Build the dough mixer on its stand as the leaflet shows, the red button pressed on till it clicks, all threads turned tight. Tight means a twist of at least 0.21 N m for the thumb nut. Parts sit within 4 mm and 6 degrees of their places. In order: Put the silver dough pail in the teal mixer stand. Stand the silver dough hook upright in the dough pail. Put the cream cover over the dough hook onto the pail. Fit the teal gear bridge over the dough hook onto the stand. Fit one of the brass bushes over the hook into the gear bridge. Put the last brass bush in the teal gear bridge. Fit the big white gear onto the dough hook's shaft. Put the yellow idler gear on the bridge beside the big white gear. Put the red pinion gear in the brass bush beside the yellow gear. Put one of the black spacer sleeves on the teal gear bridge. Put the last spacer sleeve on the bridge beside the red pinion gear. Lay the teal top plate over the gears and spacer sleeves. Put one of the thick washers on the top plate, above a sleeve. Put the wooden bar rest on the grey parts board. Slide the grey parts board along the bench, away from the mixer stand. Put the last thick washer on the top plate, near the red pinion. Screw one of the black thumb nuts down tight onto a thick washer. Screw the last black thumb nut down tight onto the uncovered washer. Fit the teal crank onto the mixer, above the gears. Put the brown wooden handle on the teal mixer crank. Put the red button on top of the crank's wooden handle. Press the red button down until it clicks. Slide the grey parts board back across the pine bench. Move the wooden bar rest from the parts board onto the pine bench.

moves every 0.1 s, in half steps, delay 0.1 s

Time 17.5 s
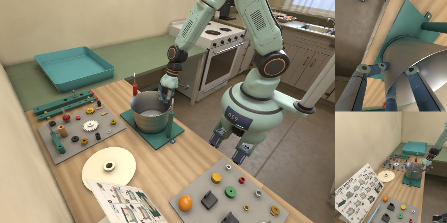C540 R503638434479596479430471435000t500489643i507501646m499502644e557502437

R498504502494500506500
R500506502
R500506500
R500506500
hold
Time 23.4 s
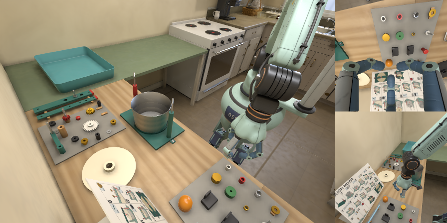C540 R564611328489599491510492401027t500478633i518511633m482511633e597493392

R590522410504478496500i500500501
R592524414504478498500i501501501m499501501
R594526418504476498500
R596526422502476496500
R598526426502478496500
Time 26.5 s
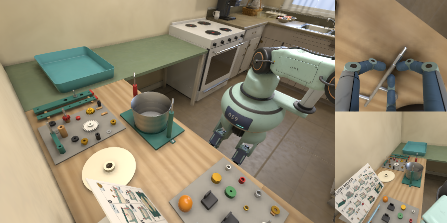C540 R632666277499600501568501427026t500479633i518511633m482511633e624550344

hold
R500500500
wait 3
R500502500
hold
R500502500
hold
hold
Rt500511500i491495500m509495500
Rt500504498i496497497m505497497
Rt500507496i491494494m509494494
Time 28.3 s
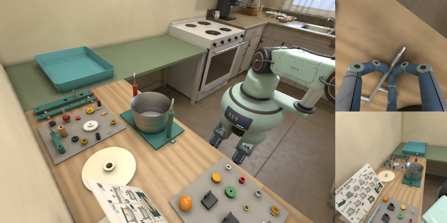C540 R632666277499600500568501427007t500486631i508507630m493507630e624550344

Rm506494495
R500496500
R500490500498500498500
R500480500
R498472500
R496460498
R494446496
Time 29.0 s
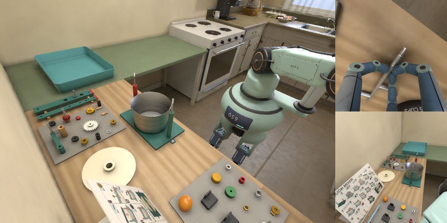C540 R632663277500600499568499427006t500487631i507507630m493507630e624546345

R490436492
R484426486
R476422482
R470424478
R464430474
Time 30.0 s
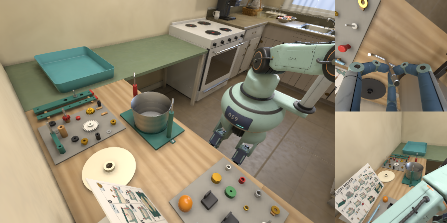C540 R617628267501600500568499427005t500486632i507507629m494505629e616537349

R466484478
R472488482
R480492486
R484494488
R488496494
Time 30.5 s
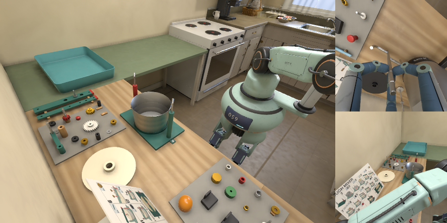C540 R608624261501600500568499427005t500486632i507507629m493504629e612544346

hold
hold
hold
hold
Ri496493495m504498497
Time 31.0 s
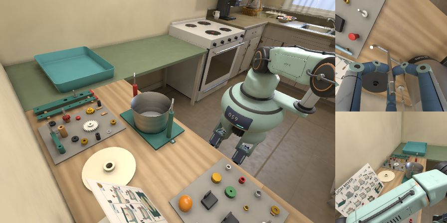C540 R607623260500600500568499427005t500486632i507507629m494504628e612545346

hold
hold
R500492498t500510492i493491493m506496496
R500482498t500511491m506496495
R500468500t500513491i490490492m509495495
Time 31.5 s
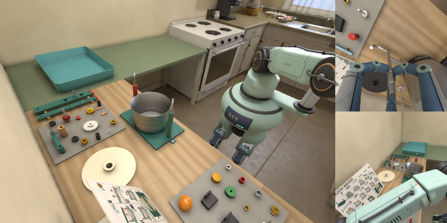C540 R607623260500600500568499427005t500486632i507507629m494504629e612546346

R498452504
R492434510
R484422520
R470418538502498500500t500513490i490489490m509495493
R458420556502498498500
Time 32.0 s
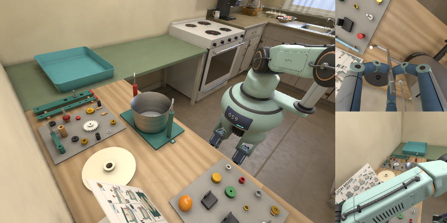C540 R605609262500600499568499427005t500487632i507507631m494504630e611537349

R448428568m508495494
R442438574502500498500
R442448578
R440452578504498498500t500512490i491490490m507495494
R438456580
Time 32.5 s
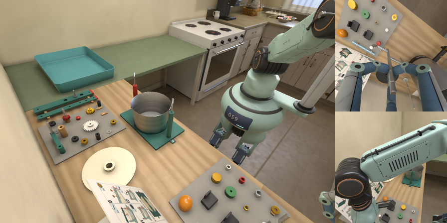C540 R591591280502600500569499428005t500487632i507507631m494504630e604513365

R438460580i491490491m507496495
R438460582
R436462582502500500500
R436464582502500498500
R436466582
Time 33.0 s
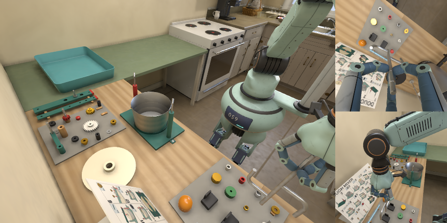C540 R574580303503600501570498428005t500487632i507507631m494504630e598498383

R434466584504498500500
R436466584504498500500
R436468584
R436470584502500498500
R434472584
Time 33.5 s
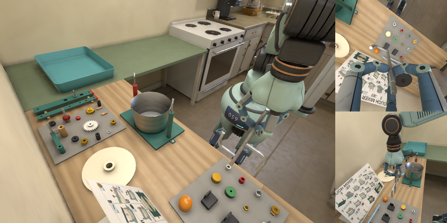C540 R556571326504600502570498429005t500487632i507508631m494504630e595490399

R434472584
R434474584502498500500
R434474584
R434476586504500500500i491489490m506496495
R434478586504500500500
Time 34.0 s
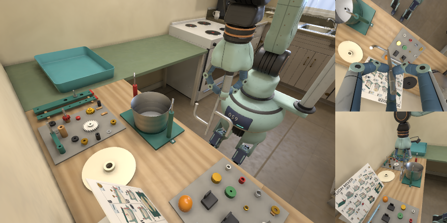C540 R538564350506600502571497429005t500487632i507508631m494504630e594486410

R434480584
R434480586502500500500
R434484586
R432488586502498498500
R432490588
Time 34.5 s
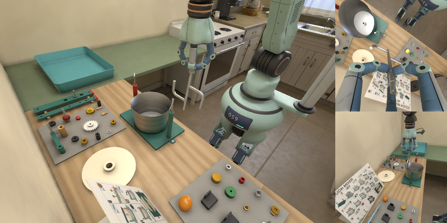C540 R521559374507600504571498429005t500487632i507507631m494504630e590486415

R432496588
R434502586504500500500
R436510584
R436524584502498500500
R438538580502498500500t500513489i491488489m506496496
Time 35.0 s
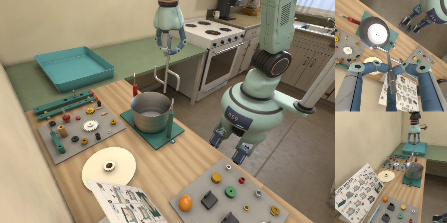C540 R502559398509599505571497430005t500487632i507507631m494504630e579489419

R446558570
R456576558502500500500
R470592540502500498500
R480602526
R488606514
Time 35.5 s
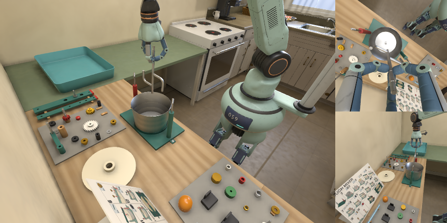C540 R489576415510599506572497430005t500487632i507507631m494504630e566496423

R496606508
R498596504
R500582500
R500558498
R502536500m505497497
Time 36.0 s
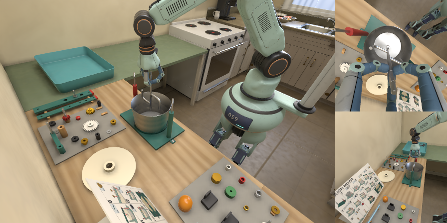C540 R487604418511599506572497431005t500487632i507507631m494504630e558503422

R502516500
R500504500
hold
hold
hold
R502500500
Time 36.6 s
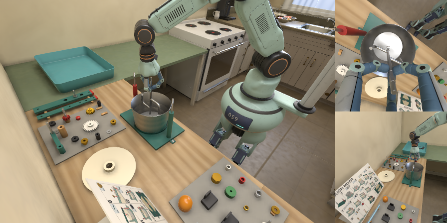C540 R487609418510599506572497430005t500487632i507508631m494505630e556505422

R502506502500502500500
R502508502498504500500
R502510504498504498500
R502510504498504498500
R500510502
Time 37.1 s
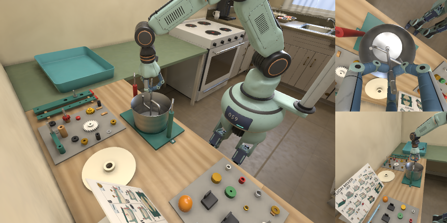C540 R488611418511599505570496429005t500487632i507508631m494505630e555505422

R500510502500504500500
R502510500500502500500
R500508500
R500508500
R500510500
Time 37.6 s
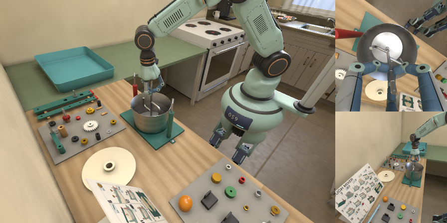C540 R488614418511599504569495428005t500487632i507508631m494505630e554506423

R500510500
R500510500m504497498
R500510500
R500510500
R500510500
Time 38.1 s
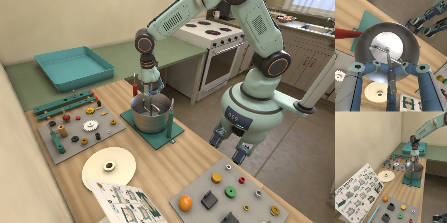C540 R488618418511599504569495428005t500487632i507508631m494504630e552508422

R500510500
R500510500
R500510500
R500510500
R502510500
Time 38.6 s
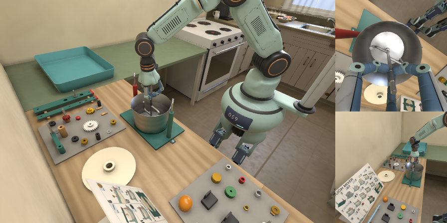C540 R487621418511599504569495428005t500487632i507508631m494504630e551509422

R502506500
R500502500
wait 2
Rt500507495i495494495m502499499
Rt500501500i499500500m501500500
R500498500t500498500i502501500m498501500
R500494500t500495500i504502500m496502500
R500482500t500489500i511505500m487507500
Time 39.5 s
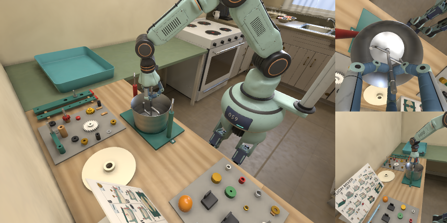C540 R488622418511599504569495428006t500486633i508508631m494505631e551510422

R500464500t500481501i521509502m479511503
R500442498t500485502i518508503m481510504
R500424490500504500500i512505503
R502416464498514504500
R502422432496522510500
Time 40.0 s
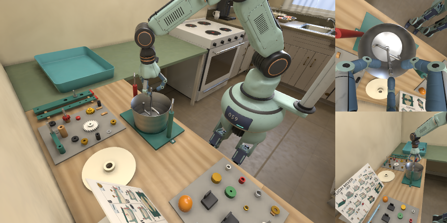C540 R488609417511599504568495427048t500467634i527517634m473516634e556505423

R502458400496528512500
R504504382494532510500
R504532376492530510500
R504544378492528510500
R504554382492530510500
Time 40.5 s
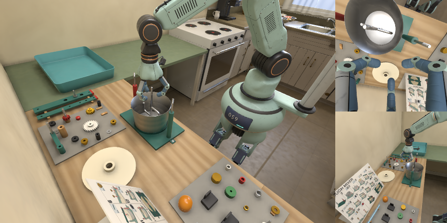C540 R488602391502600498547498412050t500466635i528517634m472517634e562502414

R504562390492530510500
R504570410490526510500
R502572436492520508500
R502562466494512504500
R500544488
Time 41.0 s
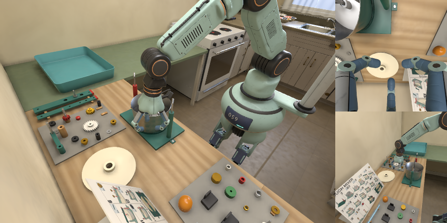C540 R489619364492599493524495403050t500467635i528517634m471517634e558510401

R500522500
R500508502
hold
hold
hold
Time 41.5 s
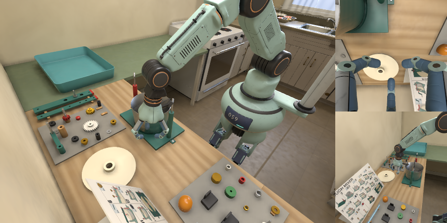C540 R489625363491599491523494403050t500467635i528517634m471517634e557512400

hold
B500498500
B500493500
B500488500
R498500502 B501483500
B501479501
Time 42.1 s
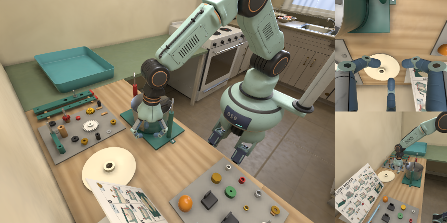C540 R486625365491599491523494403050t500467635i528517634m471517634e553512403

B501476501
B501473501
B501469500
B501466501
B501465501
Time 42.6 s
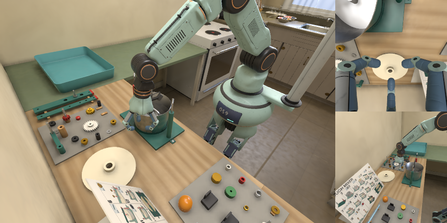C540 R478625374491599491523494403050t500467635i528517634m471517634e545512411

B501464501
B501463501
B501464501
B501464501
B501465500
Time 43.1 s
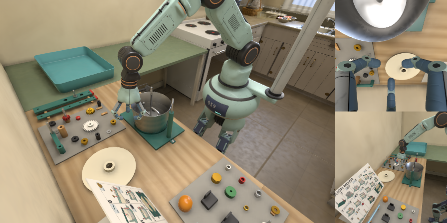C540 R464625388491599491523493403050t500467635i528517634m471517634e531512425

B501467500
B501470501
B501474501
B501477501
B500481500
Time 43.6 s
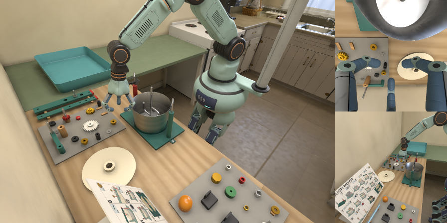C540 R451625400492599491523493403050t500467635i528517634m471517634e519512438

B500485500
B500489500
B500494500
hold
hold
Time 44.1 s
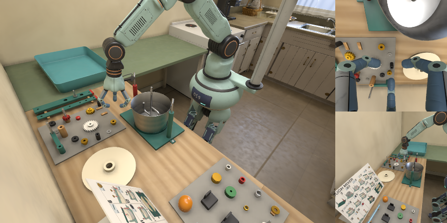C540 R446625405492599491524493403050t500467635i528517634m471517634e514512443

R502484498
R500468498
R500450488
R502446468
R504472432
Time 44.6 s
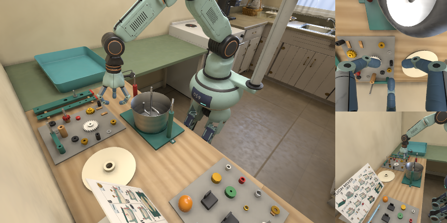C540 R446619404492599491523493403050t500467635i528517634m471517634e516510443

R506504400
R506530386
R506542386
R508550390
R508554394
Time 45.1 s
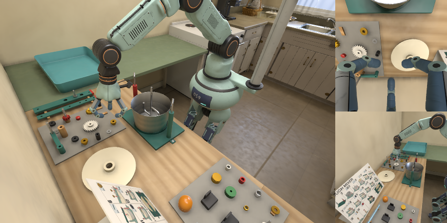C540 R448620378492599492523494403050t500467635i528517634m471517634e515520431

R508560396
R506564402
R506568422
R504570446
R500558472
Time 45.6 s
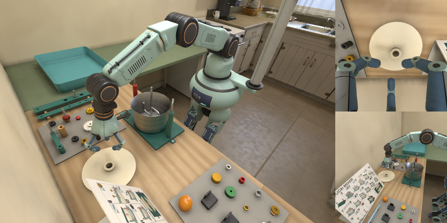C540 R450637352492599492523494403050t500467635i528517634m471517634e513546415

R498540490
R500520498
hold
hold
hold
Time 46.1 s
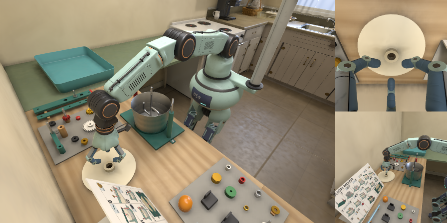C540 R450646348492599491524494403050t500467635i528517634m471517634e512555412

hold
hold
R498516500
R498534498502500502500
R500550498
R500556498
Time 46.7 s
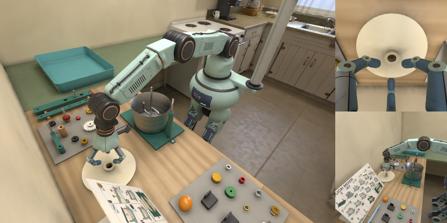C540 R450650348491599492524494403050t500467635i528517634m471517634e512558412

R500548500
R500534500
R500520500
R500514500
hold
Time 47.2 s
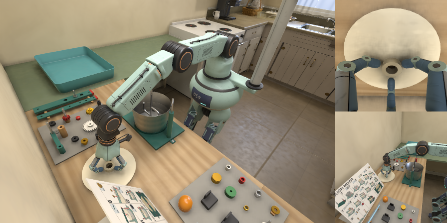C540 R450661348491599492524495403050t500467635i528517634m471517634e511567411

hold
hold
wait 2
Rt500506498i496497498m504498498
hold
hold
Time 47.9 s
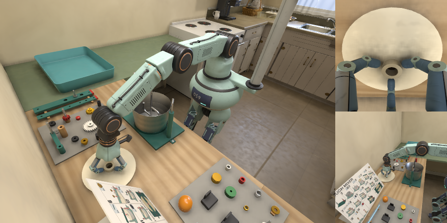C540 R450662348491599492524495403049t500468634i528517634m472516634e511567411

Ri495497500m505497500
Ri499500500
Rt500495501i499499499m500499499
Rt500500499i495497497m504497497
Rt500503498i490494494m508495494
R500496500i492496496m507496496
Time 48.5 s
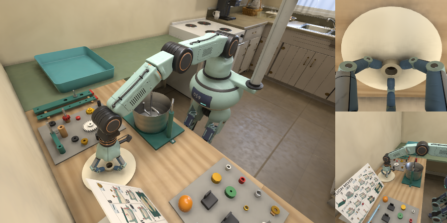C540 R450662348491599492524495403041t500469633i524514633m476513632e511567411

R500488500i492496496m508497496
R500476500t500505499i492496496m508497497
R500462500t500506498i491495495m509496496
R502442502i490495495
R504424508500498500500t500507497i489494494m510495495
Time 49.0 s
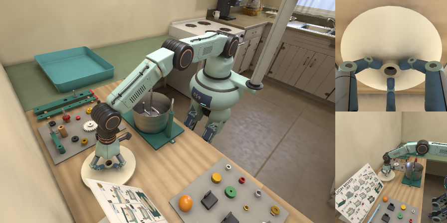C540 R450657348491599492524495403038t500471633i523513632m478512631e512563411

R508412518500494500500
R514406532500490498500
R522406546500488498500i488494494
R528414558500486500500
R534418566500486500500
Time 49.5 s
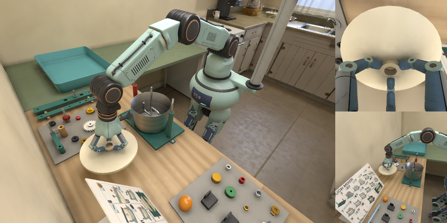C540 R453634354491599491530494405038t500471633i523513632m478512631e515538417

R536424572502486498500
R538430576502486498500
R538434578502486498500
R540436580502486498500
R540438580502486500500
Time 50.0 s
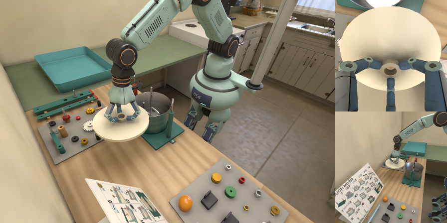C540 R463613374492599490542494410038t500471633i523513632m478512631e524510432

R540440582502486500500
R542442584502484498500
R540446584500484498500
R542446586500484498500
R544452588502482498500
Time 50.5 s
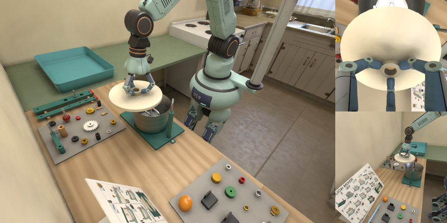C540 R475597396494599488555494417038t500471633i523513632m478512631e538492449

R544460590502480498500
R538490580502482500500
R530536562502486500500
R518576536502490498500
R506600514
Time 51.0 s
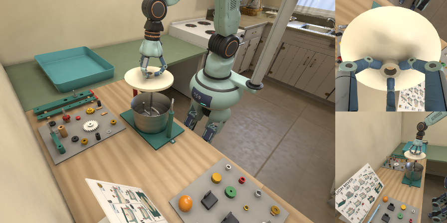C540 R486596419496599488568494427038t500471633i523513632m478512631e549484461

R500602502
R500590500
R500570500
R500548500
R502528500
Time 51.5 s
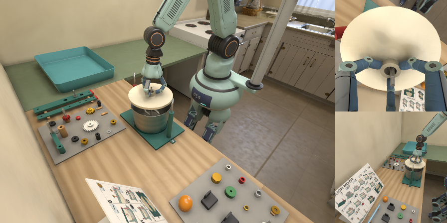C540 R486618420497599488569493428038t500471633i523513632m478512631e538490454

hold
hold
hold
hold
hold
R500502500
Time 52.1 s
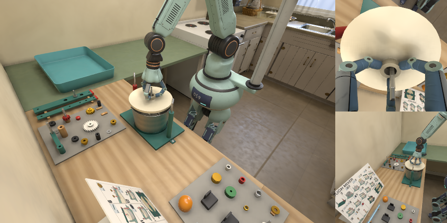C540 R487622420497599488569494428038t500471633i523513632m478512631e536492453

R502506498500498502500
R502508498t500508496i489493493m510496496
R502508498502500500500
R502508498
R502510498
